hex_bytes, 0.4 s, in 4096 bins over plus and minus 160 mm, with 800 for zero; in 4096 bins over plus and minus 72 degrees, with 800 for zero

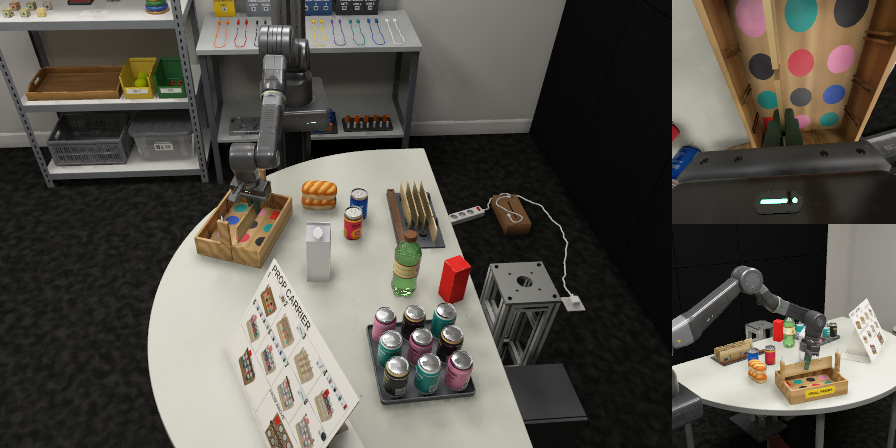R -230 1083 1324, 5 98 18, -96 0 29, 4. Base. Camera 1184, 1 65 76, 100 -2 0

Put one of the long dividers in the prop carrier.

81C7FF8498027D77FFFFF800800800
